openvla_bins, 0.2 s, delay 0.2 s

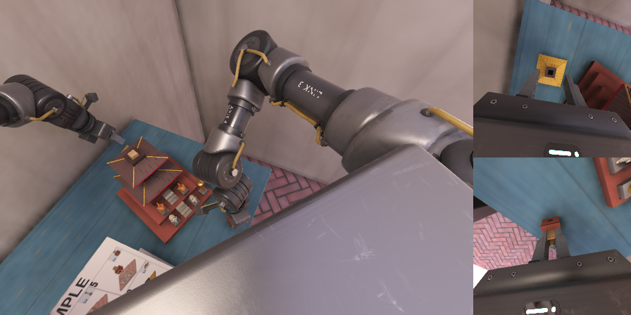R -9 186 661, 0 53 85, -50 -73 46, 14. L -432 -68 736, 11 25 96, 94 30 -18, 47. Base. Camera 717, 0 -53 -85

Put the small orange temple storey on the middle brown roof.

106 106 107 128 159 179 20 128 128 128 128 128 128 108 128 128 128
